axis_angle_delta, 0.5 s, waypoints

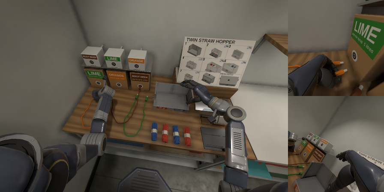R 544 -164 204, 48 57 -67, 53 42 74, 96, tips 15 -12 123, 21 106 124, 4 106 125, -13 107 122, -28 104 102. L 626 426 14, 58 11 -81, 19 -98 0, 5, tips 16 -33 124, 15 -62 125, 7 -44 74, -10 -40 66, -22 -39 59. Base. Camera 109 10 676, 63 9 -77, 14 -99 0

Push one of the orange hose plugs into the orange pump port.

right position: 0.1 0.1 0.0; thumb: 0.0 0.0 0.0; ring: 0.0 0.0 0.0
left position: -0.1 0.0 0.1; rotation: -0.20 0.91 0.37 0.2; gripper: 0.0; thumb: 0.4 -3.9 -2.1; index: 0.8 3.8 -2.2; middle: 0.0 0.0 -0.5; ring: 0.0 0.0 -0.5; little: 0.2 -0.1 -0.5
base: 0.0 0.0 0.0
